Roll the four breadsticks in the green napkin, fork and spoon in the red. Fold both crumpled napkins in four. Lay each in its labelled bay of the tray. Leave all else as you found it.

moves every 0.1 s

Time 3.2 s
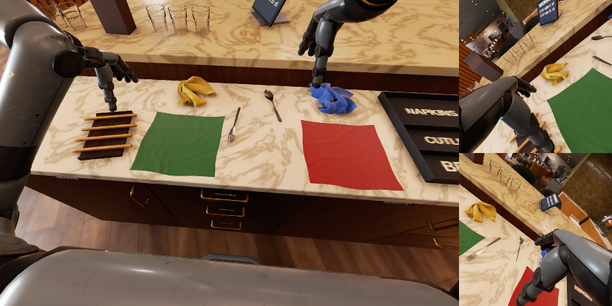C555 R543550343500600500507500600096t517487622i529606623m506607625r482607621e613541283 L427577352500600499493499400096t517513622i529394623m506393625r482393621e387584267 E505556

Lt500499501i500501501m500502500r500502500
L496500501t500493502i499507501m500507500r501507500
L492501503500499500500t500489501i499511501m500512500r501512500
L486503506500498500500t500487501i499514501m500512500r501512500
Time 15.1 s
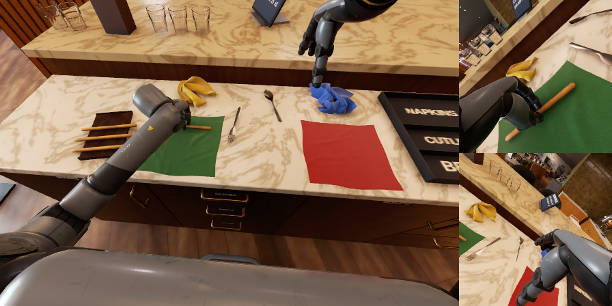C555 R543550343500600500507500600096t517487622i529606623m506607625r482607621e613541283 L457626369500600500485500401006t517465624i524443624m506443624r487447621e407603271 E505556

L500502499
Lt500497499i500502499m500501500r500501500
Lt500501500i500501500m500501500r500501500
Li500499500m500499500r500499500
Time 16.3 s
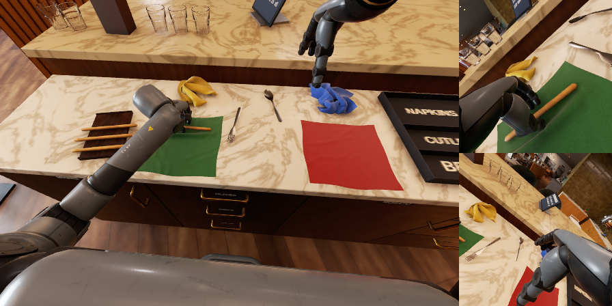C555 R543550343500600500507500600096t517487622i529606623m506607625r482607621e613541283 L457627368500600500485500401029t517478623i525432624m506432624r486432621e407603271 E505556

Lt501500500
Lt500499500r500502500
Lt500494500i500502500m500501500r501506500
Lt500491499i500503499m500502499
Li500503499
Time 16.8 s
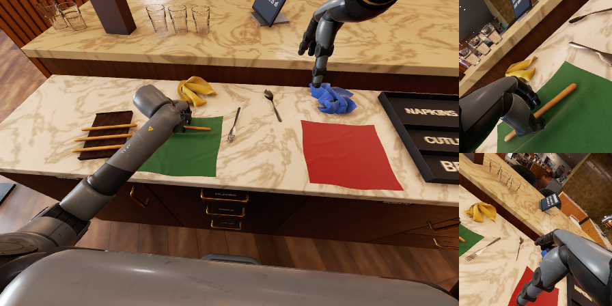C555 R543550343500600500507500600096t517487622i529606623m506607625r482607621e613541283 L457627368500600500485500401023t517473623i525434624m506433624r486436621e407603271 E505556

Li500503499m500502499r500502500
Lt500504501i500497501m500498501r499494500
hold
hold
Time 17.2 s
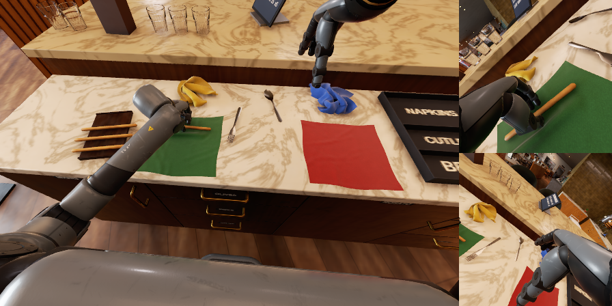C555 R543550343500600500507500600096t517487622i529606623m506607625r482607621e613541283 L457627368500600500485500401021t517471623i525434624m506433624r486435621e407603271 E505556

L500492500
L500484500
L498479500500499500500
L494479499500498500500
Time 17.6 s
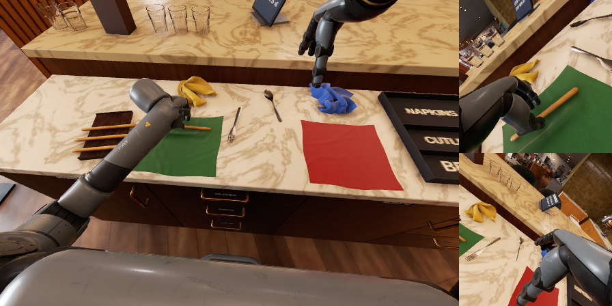C555 R543550343500600500507500600096t517487622i529606623m506607625r482607621e613541283 L457621368500600500485500401026t517474623i525432625m506432625r485431621e407602272 E505556

L485483499500498500500e491493500
L475487498500497500500e487493495
L462491498500496500500e484494488
L454493497500495500500
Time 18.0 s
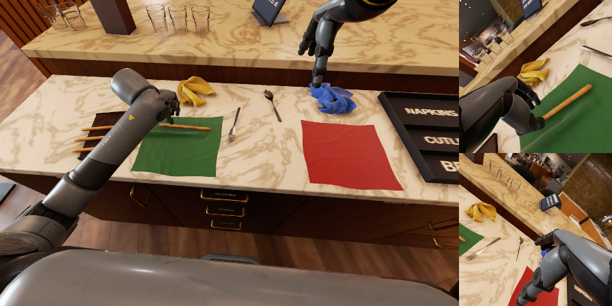C555 R543550343500600500507500600096t517487622i529606623m506607625r482607621e613541283 L446615368500600500490500401026t517474623i525432625m506432625r485431621e402599270 E505556

L449494496500495500500
L447495496500495500500
L449497497500495500500
L452498498500495500500
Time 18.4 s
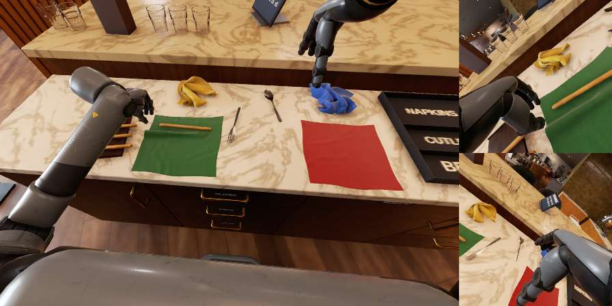C555 R543550343500600500507500600096t517487622i529606623m506607625r482607621e613541283 L427613366500600501496501400026t517474623i525432625m506432625r485431621e395597262 E505556

L455500498500495500500
L457502497499495501500
L457504497499495501500
L458504498500495500500
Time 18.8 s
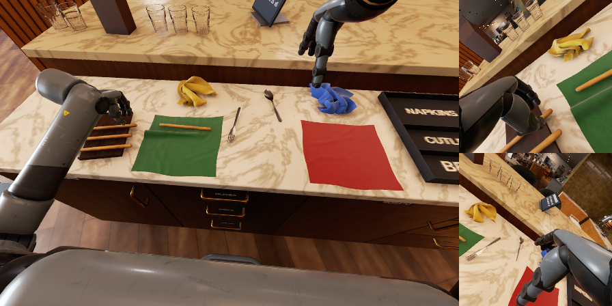C555 R543550343500600500507500600096t517487622i529606623m506607625r482607621e613541283 L405614365500600500505500400026t517474623i525432625m506432625r485431621e391595257 E505556

L461506498500495500500
L464506499500495501500
L472506499500496501500
L481505499
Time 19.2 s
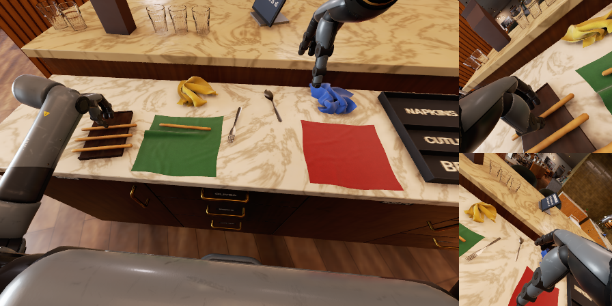C555 R543550343500600500507500600096t517487622i529606623m506607625r482607621e613541283 L390617364500600500511500401026t517474623i525432625m506432625r485431621e390594254 E505556

L490502500501499500500
hold
hold
hold
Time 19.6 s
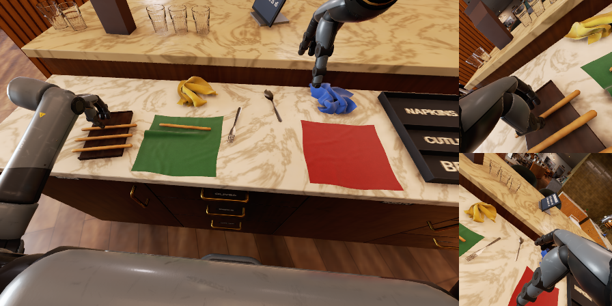C555 R543550343500600500507500600096t517487622i529606623m506607625r482607621e613541283 L387617364500600500512500401026t517474623i525432625m506432625r485431621e390594253 E505556

hold
L500503500
L500505499
L500508499
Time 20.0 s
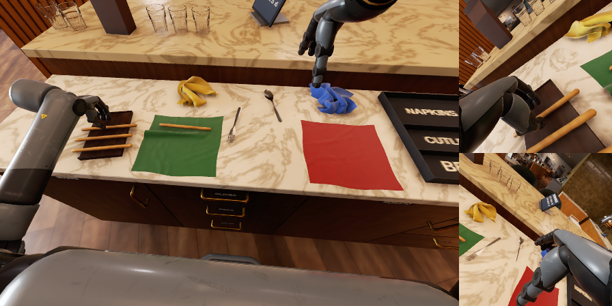C555 R543550343500600500507500600096t517487622i529606623m506607625r482607621e613541283 L387619364500600500512500401026t517474623i525432625m506432625r485431621e390594253 E505556

L501509500
L500511500
L500510500
L500508500
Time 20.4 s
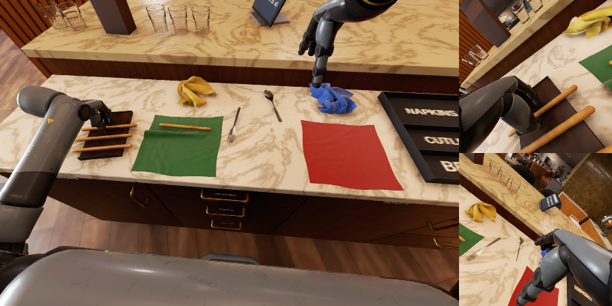C555 R543550343500600500507500600096t517487622i529606623m506607625r482607621e613541283 L387623364500600500512500401026t517474623i525432625m506432625r485431621e391595252 E505556

L500506500
hold
hold
hold
Lt500495500i500505500m500505500r501506500
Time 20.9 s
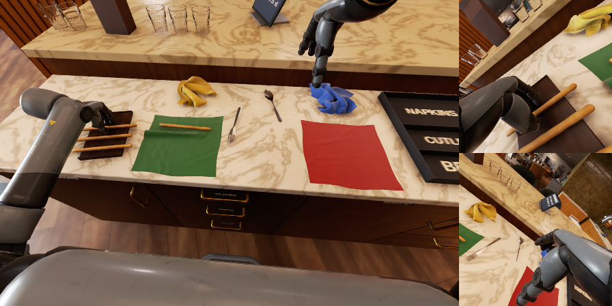C555 R543550343500600500507500600096t517487622i529606623m506607625r482607621e613541283 L387624364500600500512500401025t517474623i525432625m506432625r485431621e391596252 E505556

hold
Li500505500m500505500r501506500
Lt500496500i500505500m500505500r501506500
Lt500497500i500505500m500505500r501506500
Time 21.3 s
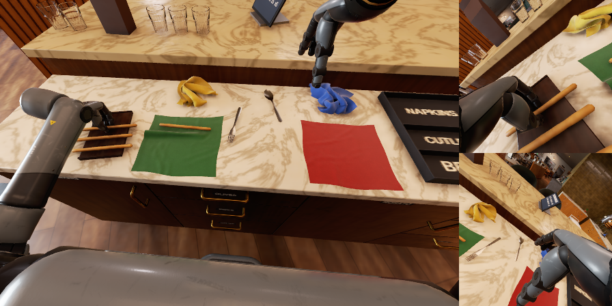C555 R543550343500600500507500600096t517487622i529606623m506607625r482607621e613541283 L387624364500600500512500401013t517469623i525439625m506439625r486440621e391596252 E505556

Lt500496500i500505500m500505500r501506500
Lt500496500i500505500m500506500r501506499
Lt500498500i499505500m500506500r501506499
Lt500497499i500502499m500501499r500503500
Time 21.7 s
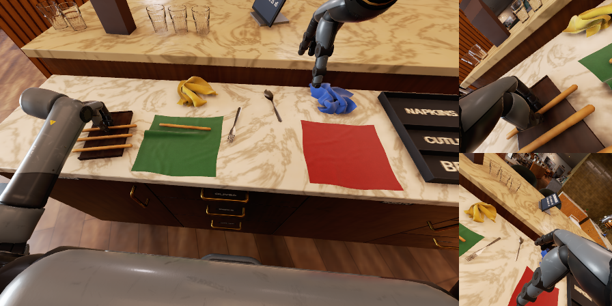C555 R543550343500600500507500600096t517487622i529606623m506607625r482607621e613541283 L387624364500600501512501401007t517468624i524443625m506444626r487446621e391596252 E505556

Lt501493497i500502498
hold
Lt501491498i500504499m500503499
Lt500493499r500502499
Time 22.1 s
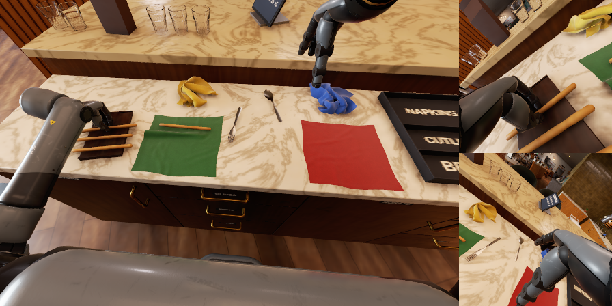C555 R543550343500600500507500600096t517487622i529606623m506607625r482607621e613541283 L387624364500600500512500401006t517466623i524443625m506443625r487446622e391596252 E505556

Li500505499
hold
hold
L500494500
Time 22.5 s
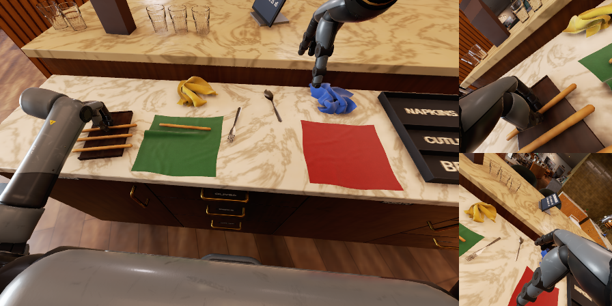C555 R543550343500600500507500600096t517487622i529606623m506607625r482607621e613541283 L387624364500600500512500401006t517466624i524443625m506444625r487447621e391595252 E505556

L500486500
L500480500
L502480499
L510485499499501500500
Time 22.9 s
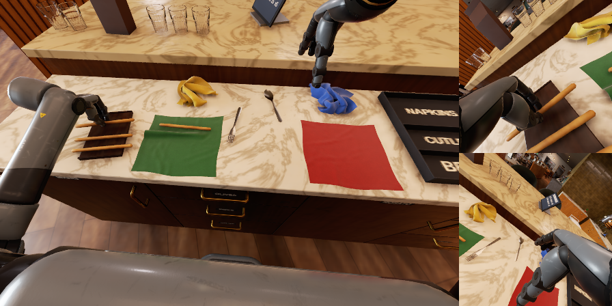C555 R543550343500600500507500600096t517487622i529606623m506607625r482607621e613541283 L388616364500600500512500401005t517466624i524443625m506444625r487447621e390594253 E505556

L519491499499502500500
L531494499499503500500
L540495499499504500500
L546496499499505500500
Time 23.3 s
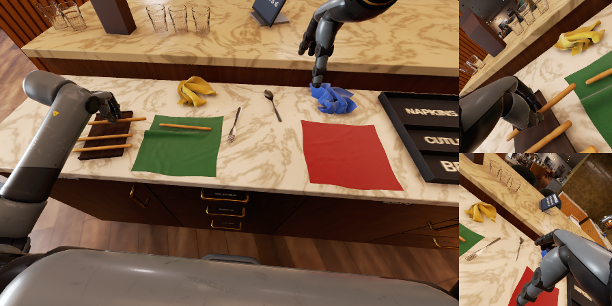C555 R543550343500600500507500600096t517487622i529606623m506607625r482607621e613541283 L402614363500600499507499400005t517466624i524443625m506444625r487447621e391594255 E505556

L548498499499506500500
L548499499498506499500
L545499498498505499500
L542500498499504500500
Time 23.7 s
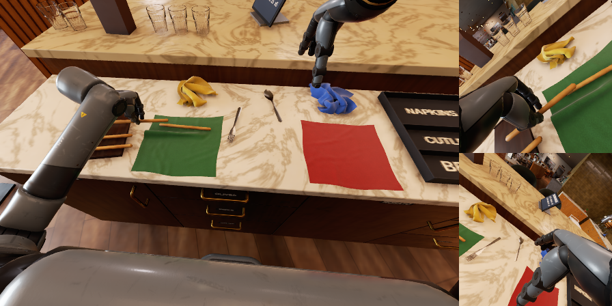C555 R543550343500600500507500600096t517487622i529606623m506607625r482607621e613541283 L423613363500600497499497400005t517466624i524443625m506444625r487447621e394596260 E505556

L539502499499504500500
L538504499498504499500
L537505499499504499500
L537507499499504500500
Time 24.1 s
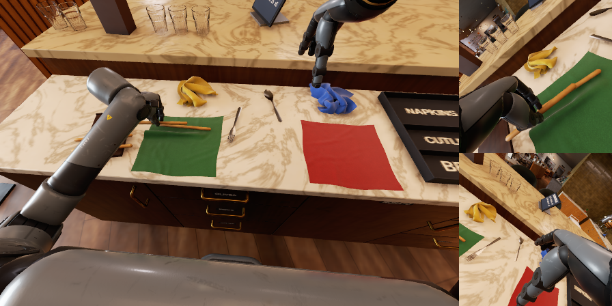C555 R543550343500600500507500600096t517487622i529606623m506607625r482607621e613541283 L439615362500600495493495400005t517466624i524443625m506444625r487447621e398598265 E505556

L537508499498504500500
L536509499498504500500
L532509499499504500500
L524508499499503500500
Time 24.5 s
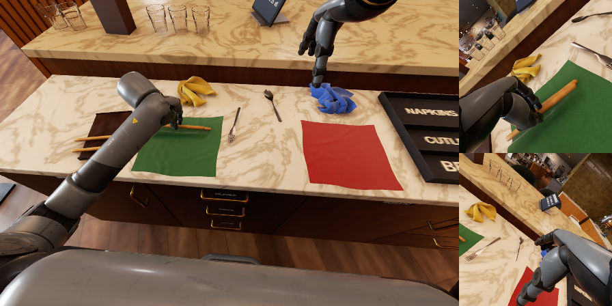C555 R543550343500600500507500600096t517487622i529606623m506607625r482607621e613541283 L454619362499600493487492401005t517466624i524443625m506444625r487447621e403600271 E505556

L517505499
L509503499
hold
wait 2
L500501500
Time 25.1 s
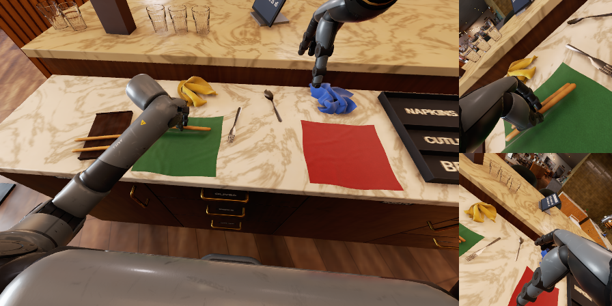C555 R543550343500600500507500600096t517487622i529606623m506607625r482607621e613541283 L457620362499600492487492401005t517466624i524443625m506444625r487447621e405601272 E505556

L500503500
L500505500
L499507500
L500508500
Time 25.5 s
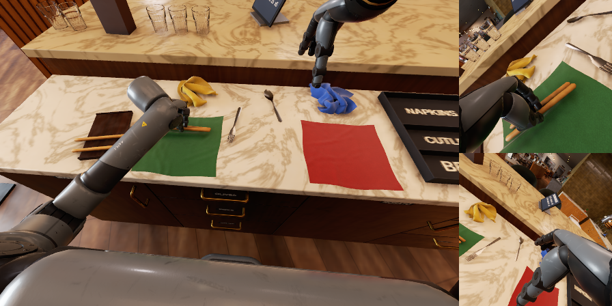C555 R543550343500600500507500600096t517487622i529606623m506607625r482607621e613541283 L457622362499600492487492401005t517466624i524443625m506444625r487447621e405602271 E505556

L500509500500499500500
L500509500
L500507500
L500505500
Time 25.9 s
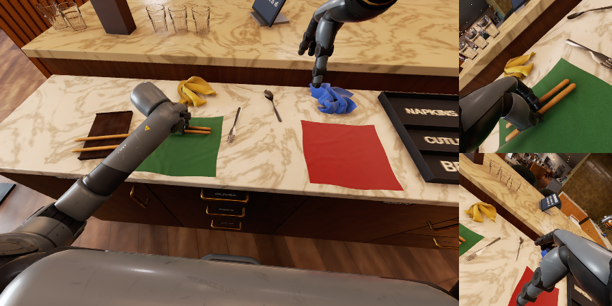C555 R543550343500600500507500600096t517487622i529606623m506607625r482607621e613541283 L457625362499600492488492401005t517466624i524443625m506445624r487447621e406602270 E505556

L500506499
hold
L500505500499499500500
hold
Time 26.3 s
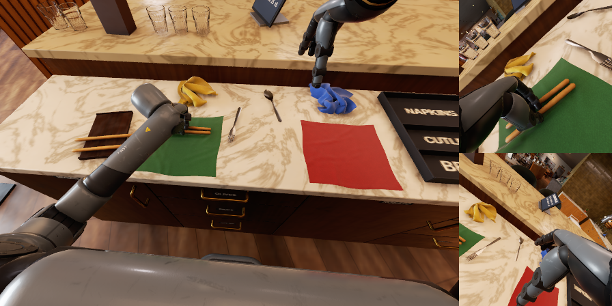C555 R543550343500600500507500600096t517487622i529606623m506607625r482607621e613541283 L457626362499600493488493401005t517466624i524444625m506446623r487448621e406603270 E505556

hold
hold
L499505500
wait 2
L499505501
hold
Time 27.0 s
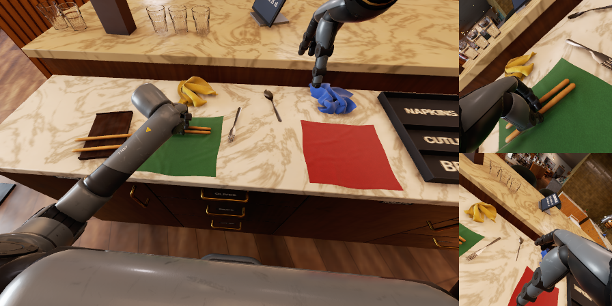C555 R543550343500600500507500600096t517487622i529606623m506607625r482607621e613541283 L457626363499600493489493401005t517466624i524444625m506446623r487448621e406603271 E505556

L500505503
L500505505
L500505505
L500505505
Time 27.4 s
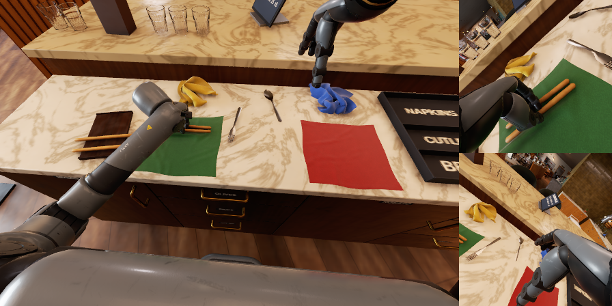C555 R543550343500600500507500600096t517487622i529606623m506607625r482607621e613541283 L457626364499600493489493401005t517466624i524444625m506446623r487448621e406602272 E505556

L500505505
L500505505
L500505504
L500504504t501491498i500504499
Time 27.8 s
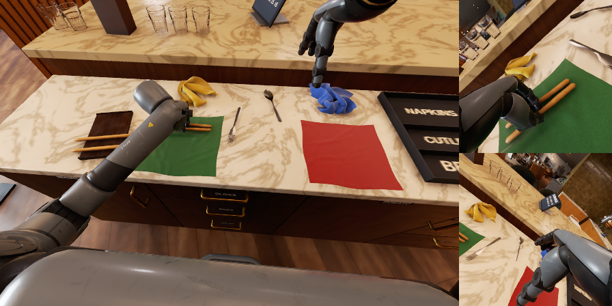C555 R543550343500600501507500600096t517487622i529606623m506607625r482607621e613541284 L457626366499600493489493401004t517467624i524444624m506447623r487448621e407602273 E505556

hold
hold
hold
hold
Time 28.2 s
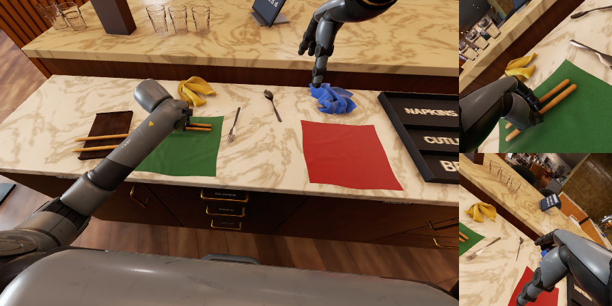C555 R543550343500600500507500600096t517487622i529606623m506607625r482607621e613541283 L457626367499600493489493401004t517466624i524445624m506446624r487448621e407602274 E505556

L499503499t500495498i500502499
L499501499500500500500t500499500i500501500
L500499499t500501500i500499500m500499500r500499500
L500498499501500499500t500502500i500499500m500498500r500498500
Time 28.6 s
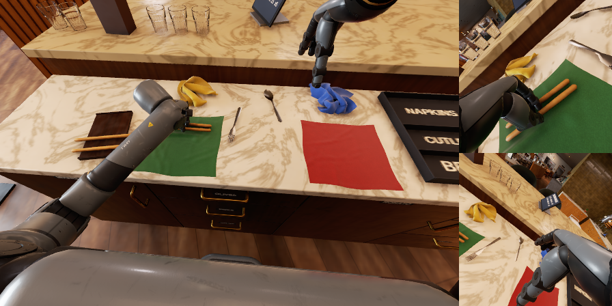C555 R543550343500600500507500600096t517487622i529606623m506607625r482607621e613541283 L457625366499600493489493401006t517468624i524444625m506445624r487448621e407602273 E505556

L500498499t500502500i500498500m500498500r500497500
Lt500503500i500497500m500497500r500497500
Lt500506500i501491500m500491500r499492500
Lt500506500i501490500m500489501r499488500
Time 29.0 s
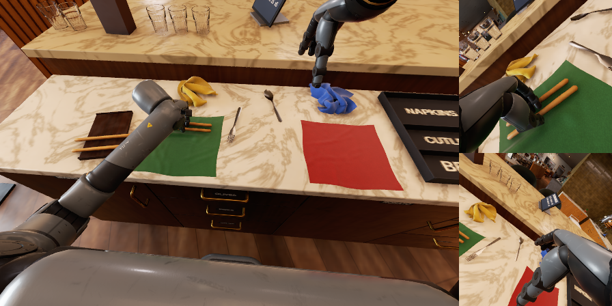C555 R543550343500600500507500600096t517487622i529606623m506607625r482607621e613541283 L457625366500600494489494401014t517471624i525440625m506441624r487444620e407602272 E505556

Lt500504499i501492500r499488500
Lm500495501
Lm500496500
Lm500497500
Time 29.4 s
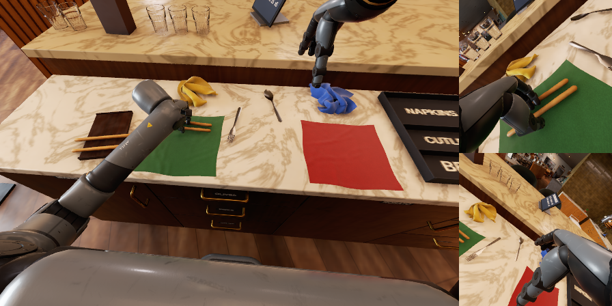C555 R543550343500600500507500600096t517487622i529606623m506607625r482607621e613541283 L457625366500600494489494401025t517475623i525433625m506433624r486432621e407602272 E505556

hold
L500498500m500498501
L499491500
L498484499501500500500m500500501e495494504
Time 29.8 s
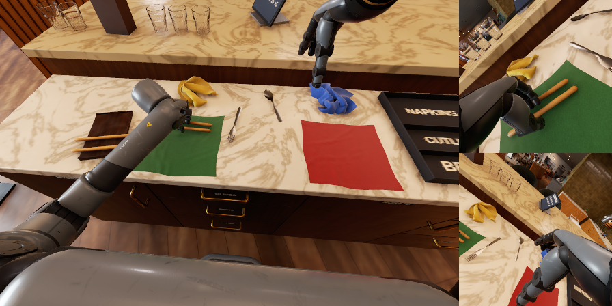C555 R543550343500600500507500600096t517487622i529606623m506607625r482607621e613541283 L457624366500600494489494401027t517475623i525432625m506430625r486432621e407602273 E505556

L497482498502500500500m500501500
L492483497502500500500m500502499
L481487496501499500500
L470490494501497500500m500501500
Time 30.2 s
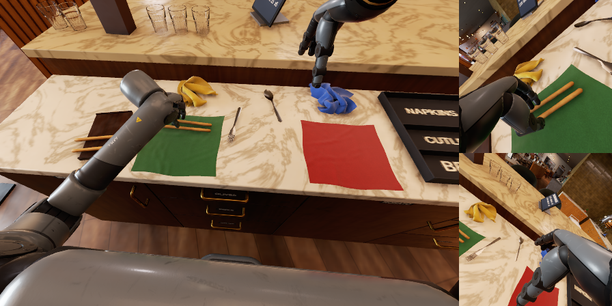C555 R543550343500600500507500600096t517487622i529606623m506607625r482607621e613541283 L454617365500600497489497401026t517475623i525432625m506431625r485432621e403600272 E505556

L460493492501496500500
L453494491501495500500
L449495490501495500500
L448496490501495500500
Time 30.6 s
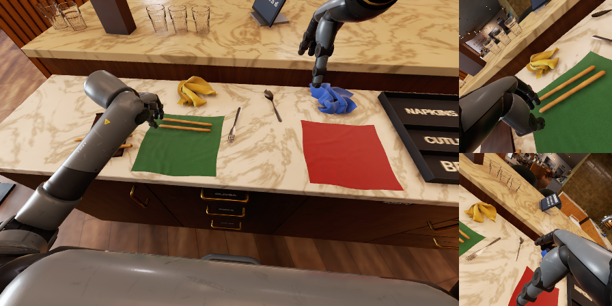C555 R543550343500600500507500600096t517487622i529606623m506607625r482607621e613541283 L434614361500600499496499400026t517475623i525432625m506432625r485432621e396598261 E505556

L450498491500495500500
L453499492500495500500
L456501492500495501500
L457502492500496501500
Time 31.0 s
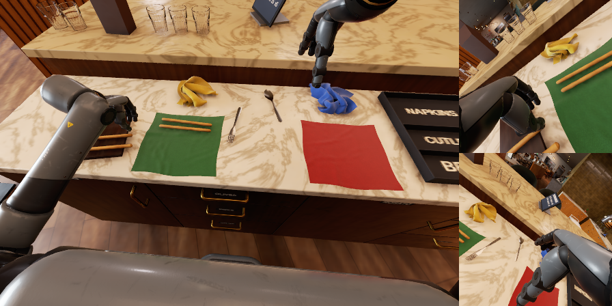C555 R543550343500600500507500600096t517487622i529606623m506607625r482607621e613541283 L413613357500600499504499400026t517475623i525432625m506432625r485432621e391596251 E505556

L458504492500496500500
L459505492501496500500
L462506493501496501500
L465507493500496501500
